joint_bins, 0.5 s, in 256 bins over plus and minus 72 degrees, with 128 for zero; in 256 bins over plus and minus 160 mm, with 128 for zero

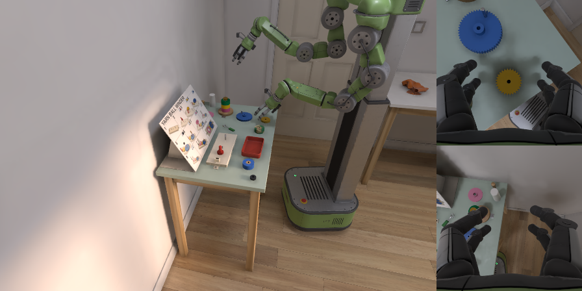R joints 20 -19 84 60 44 -110 113, 585 -341 300, 57 -5 -82, -8 -100 0, 70, tips 18 -43 147, 18 43 147, -18 43 147, -18 -43 147. L joints -34 -30 48 78 30 -77 95, 424 -77 54, 35 -40 -85, -76 -65 -1, 108, tips 18 62 147, 18 -62 146, -18 -62 147, -18 62 147. Torso joints 758. Base. Camera 683 1381 902, 2 -80 -60, -100 0 -3

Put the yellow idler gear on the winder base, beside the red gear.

128 128 128 128 128 128 128 142 128 128 128 128 128 128 128 128 128 128 128 128 129 129 126 126 128 131 126 171 128 118 127 128 138 128 128 137 127 128 119 127 128 128 128 128
